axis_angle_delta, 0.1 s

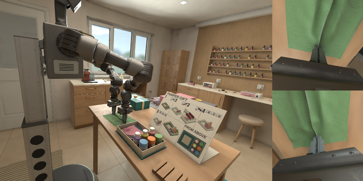R 421 -197 13, 0 -1 -100, 100 5 0, 3. L 413 -27 13, 0 0 -100, -100 -5 0, 3. Base. Camera -50 -936 466, 59 78 -22, 80 -59 8

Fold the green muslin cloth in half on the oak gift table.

right position: 0.0 0.0 -0.2; gripper: 0.7
left position: 0.0 0.0 -0.2; rotation: 0.19 0.60 0.77 0.1; gripper: 0.8
base: 0.0 0.0 0.0
